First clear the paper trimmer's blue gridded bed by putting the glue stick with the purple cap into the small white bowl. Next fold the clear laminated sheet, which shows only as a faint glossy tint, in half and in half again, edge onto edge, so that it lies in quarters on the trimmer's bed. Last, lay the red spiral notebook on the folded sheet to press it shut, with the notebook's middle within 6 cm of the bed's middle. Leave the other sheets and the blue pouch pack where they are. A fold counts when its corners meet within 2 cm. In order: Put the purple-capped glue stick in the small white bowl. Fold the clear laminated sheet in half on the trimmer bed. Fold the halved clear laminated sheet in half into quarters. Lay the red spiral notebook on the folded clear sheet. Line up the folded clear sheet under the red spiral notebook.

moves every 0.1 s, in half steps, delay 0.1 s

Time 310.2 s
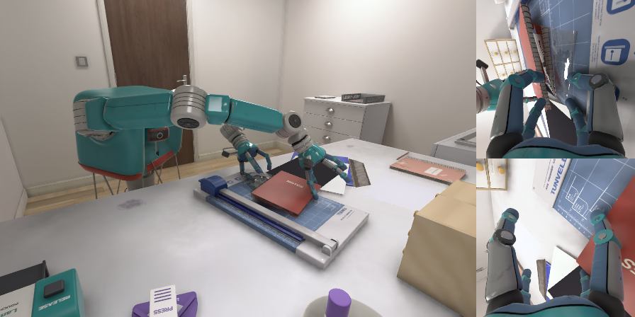C521 R569579415561576480469547583126t500427623i570500624m500573623r427500623e467523411 L520585443549557434420559491051t500532623i532500624m500468624r468500623e497556550

R484498500503504500500i505500498
R483500499i505500498
R484500500500504500500
hold
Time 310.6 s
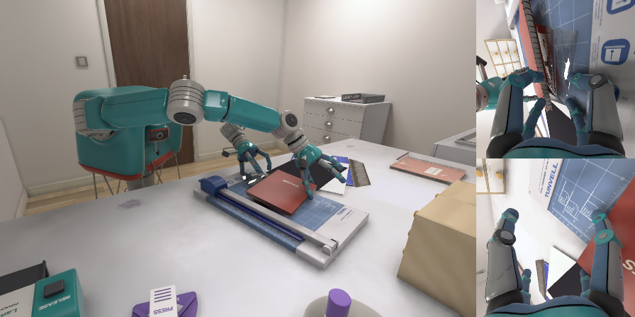C521 R566580415561576479471546584126t500427623i572500624m500573623r427500623e466520408 L520585443549557434420559491051t500532623i532500623m500468624r468500623e497556550

Ri505500497
Ri504500498
L497498500
hold
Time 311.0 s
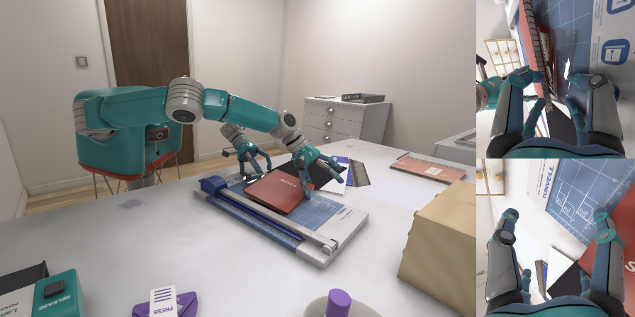C521 R565580415561576478472546584126t500427623i575500622m500573623r427500623e466519408 L520585443549557434420559491051t500532623i532500623m500468624r468500623e497556550

R499496498500504500500i502500499 L495494504
R503496495500512500500i501500499 L490486513
R508496488502520499500 L486474517
R511496485502530499500i498500501 L491458511
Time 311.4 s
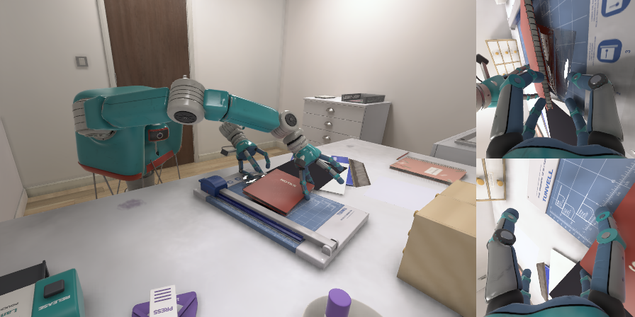C521 R566580414559577473479546586126t500427623i576500622m500573623r427500623e467521411 L519582445549557434420559491051t500532623i532500623m500468624r468500623e498555552

R509496479500532500500i497500501 L500450497
R499496474500526500500 L510456484
R486496465499518498500i498500501 L517468473
R473494452 L520480465
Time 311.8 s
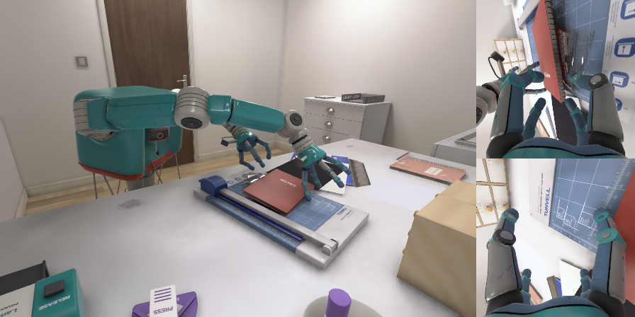C521 R566580408552576462497546589126t500427623i573500623m500573623r427500623e468525415 L521574442549557434420559491051t500532623i532500623m500468624r468500623e499549549

R463494450 L517490470
R461496454500500500500e476458447 L507496484
R465496464500502500500e481466461
R472496482500508500500e489476483
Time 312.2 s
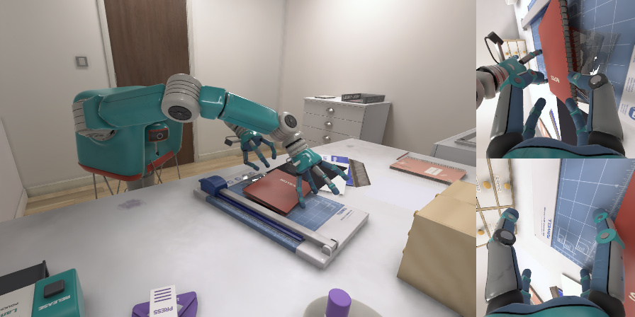C521 R559580398552576461498546589126t500427623i573500623m500573623r427500623e463516404 L523573438549557434420559491051t500532623i532500623m500468624r468500623e498548545

R476496494500512500500e493482498
R479498502500512500500e497490500
R480498501500512500500
R480498501501512502500
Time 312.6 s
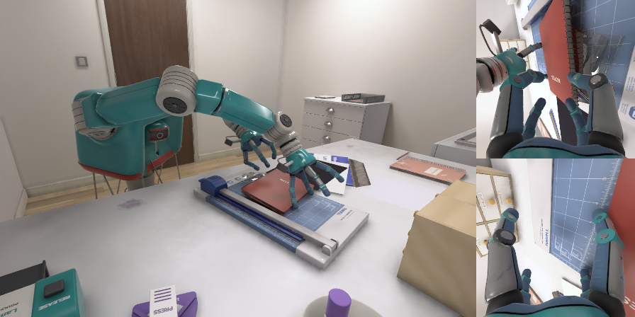C521 R554580397549576457506546589126t500427623i572500623m500573623r427500623e462513403 L523573438549557434420559491051t500532623i532500623m500468624r468500623e498548545

R480496501500512500500
R477496501500512500500
R477496501500512500500i502500499
R480498501500512500500
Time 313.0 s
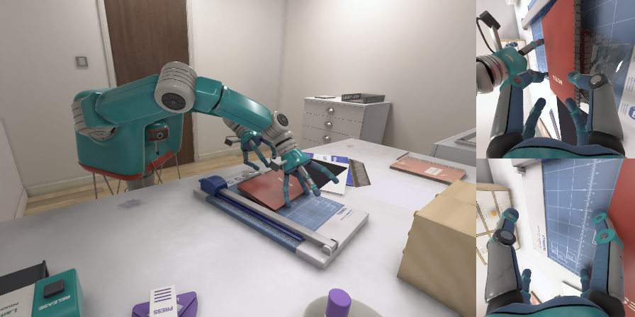C521 R550579397545576453514546588126t500427623i572500624m500573623r427500623e461510403 L523573438549556434420559491051t500532623i532500623m500468624r468500623e498548545

R483498501500510500500
R490496501500506500500
hold
hold
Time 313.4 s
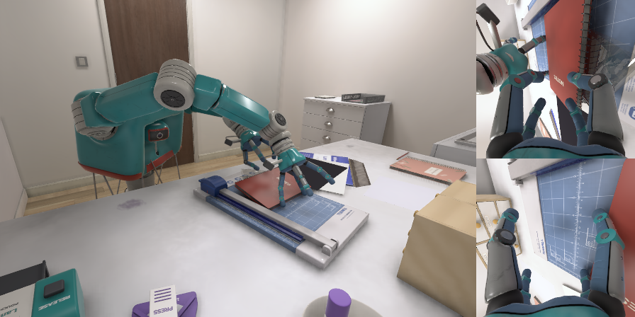C521 R547579397542576451519546587126t500427623i573500623m500573623r427500623e461509404 L523573438549556434420559491051t500532623i532500623m500468624r468500623e498548545

L514504491
L526512484
R498498501i500500501 L522516486
Ri500500501 L515516493
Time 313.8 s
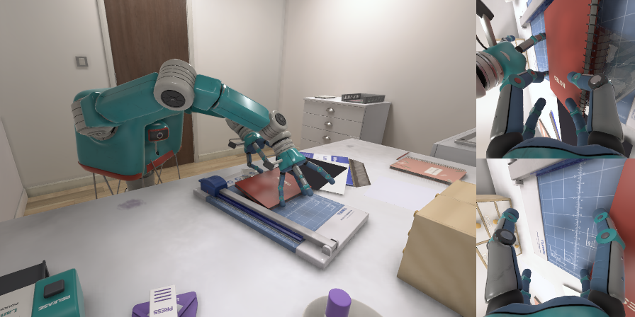C521 R547579397542576451519546587126t500427623i573500623m500573623r427500623e461509404 L528575436549556434420559491051t500532623i532500623m500468624r468500623e497549543

L505516496
Ri499500500 L500516500
L498516501
L498516501
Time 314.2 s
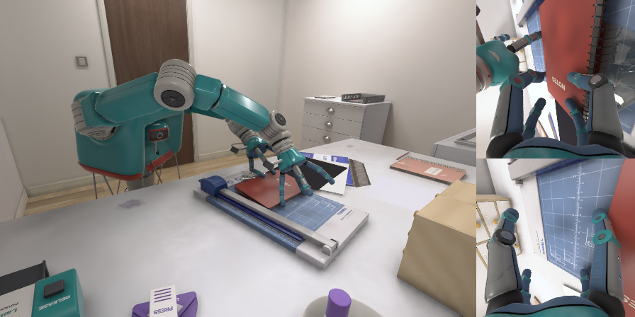C521 R547579397542576451519546587126t500427623i572500624m500573623r427500623e461509404 L528579435549556434420559491051t500532623i532500623m500468624r469500623e497550542

L498518501t500499500
L501520502t500501500r498500501
L500518500t500501500r497500501
hold
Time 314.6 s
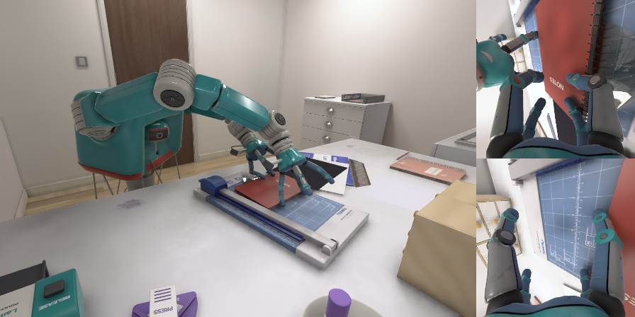C521 R547579397542576451519546587126t500427623i572500624m500573623r427500623e461509404 L528580435550556434420560491048t500529622i532500623m500468624r472500622e497551542

Lt500503501r494500502
Lt500504501r493500502
Ri501500499 L502512499
L502504499t500505502r492500502
L500494500
Ri502500499 L500486500t500506501r491500501
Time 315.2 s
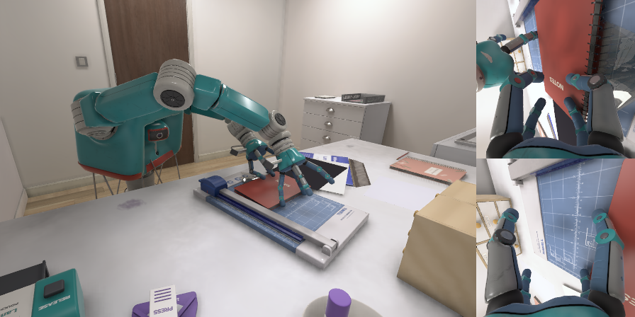C521 R547579397542576451519546587126t500427623i572500623m500573623r427500623e461510404 L528580435549557434420559491049t500530623i532500623m500468624r471500623e497551542

L497480503t500505501
L485478510
Ri501500500 L473476518t500499500
L467478520r498500500
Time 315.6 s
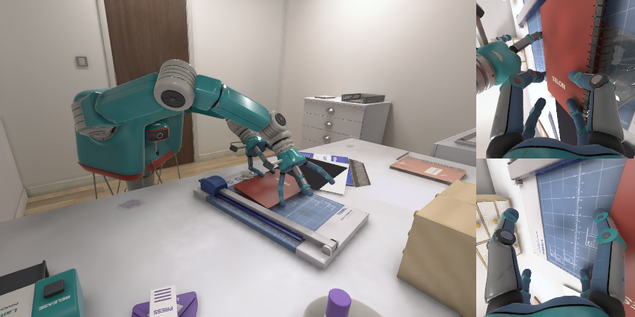C521 R547580397542576451519546587126t500427623i573500623m500573623r427500623e461509404 L526576437549557434420559491054t500535624i532500623m500468624r464500624e498549544

L470482517t500497500r501500500
Ri499500500 L481490511t500498499r504500499
Lr505500499
hold
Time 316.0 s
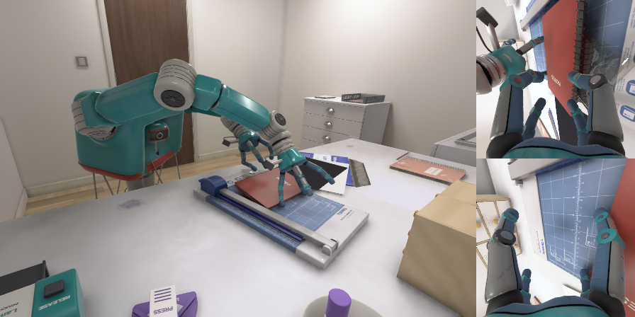C521 R547579397542576451519546587126t500427623i573500623m500573623r427500623e461509404 L521574440549556434420559491051t500532623i532500623m500468624r465500624e498548546

hold
R500498497504500505500 L490494501505508503500
R502500496511498509500 L480490504510516505500
R503500495515498511500 L473488505514522507500
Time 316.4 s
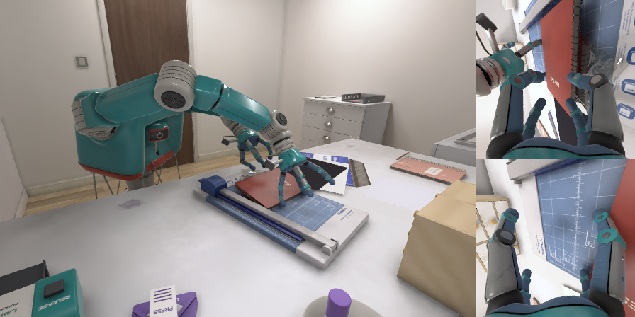C521 R548580396540579454517543589126t500427623i572500623m500573623r427500623e461511403 L519573440544560433418557497050t500532623i532500623m500468624r468500623e499546547

R505500496516498513500 L467488504516526510500
R505500496513498512500 L470494505515524508500
R503500497511500509500 L477502504511520507500
R502500499507500505500 L487516503
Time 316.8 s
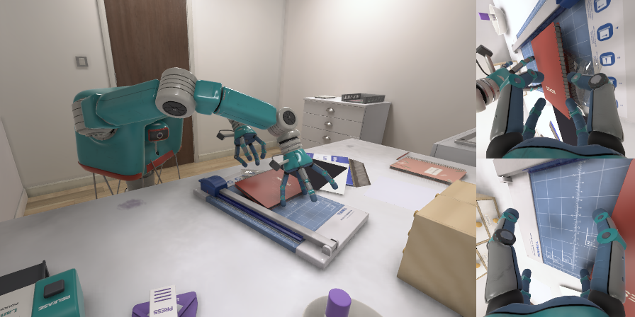C521 R549581396532587463512535593126t500427623i572500623m500573623r427500623e463515402 L513573441528569433416551518050t500532623i532500623m500468624r468500623e499541548

R499498498 L494528502503504500500
L497534500
R499496498500500500500 L499532498
R500496500 L498532501
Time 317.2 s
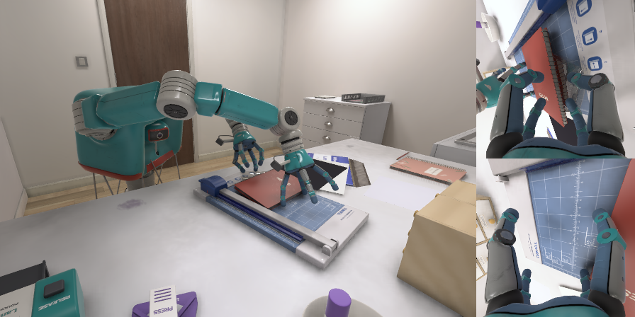C521 R549581395532588464512534593126t500427623i572500623m500573623r427500623e463516402 L512580441527570434416551520050t500532623i532500623m500468624r468500623e499545548

L498530501500498500500
L499522496500494500500
L498512488500490500500
L497506487500486500500t500500501
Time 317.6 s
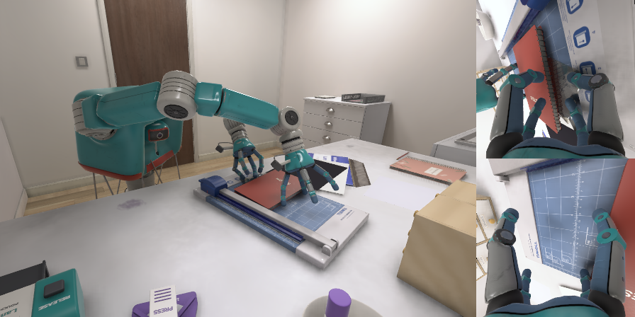C521 R549581395532588464512534593126t500427623i572500623m500573623r427500623e463516402 L512584440529570435415551516050t500531622i532500623m500468624r469500623e498548546

L496506485500482500500t500501501e491516474
L497504484500482500500r499500501
L499504483500482500500t500502501
L499504483499482498500t500502501
